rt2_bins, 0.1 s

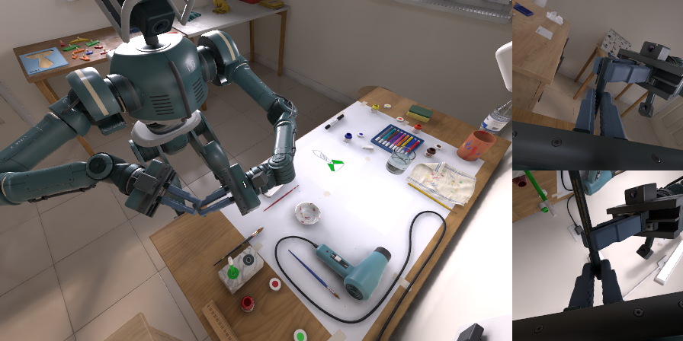R 500 -185 258, 87 46 -18, -39 87 31, 11. L 495 -165 221, -24 -96 -13, -91 18 36, 9. Base. Camera 788 -262 674, -50 44 -75, 66 75 0

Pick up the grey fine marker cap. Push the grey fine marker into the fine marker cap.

0 128 128 128 128 128 128 255 126 129 123 128 128 128 255 128 128 128
